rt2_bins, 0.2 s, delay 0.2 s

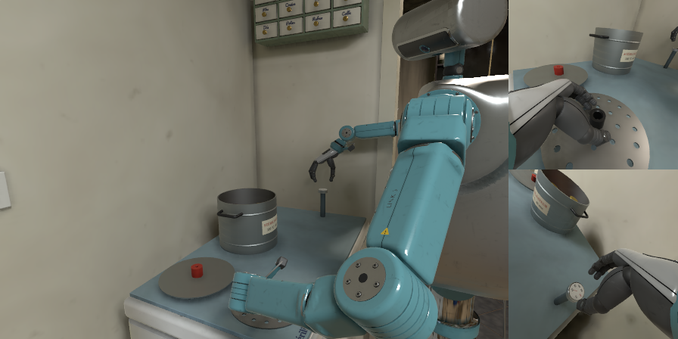R 516 -415 187, 0 1 -100, 87 49 0, 54, tips 15 12 124, 24 81 126, 6 81 126. L 384 251 37, -15 -71 -69, -98 21 0, 58, tips 15 -10 125, 21 -83 125, 5 -83 125. Base. Camera -12 837 504, 57 -80 -19, -81 -58 -4

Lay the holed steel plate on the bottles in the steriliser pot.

0 128 128 127 128 128 128 111 128 128 128 128 128 128 128 128 128 128 128 128 128 128 128 101 128 128 128 128 128 128 128 128 128 128 128 128
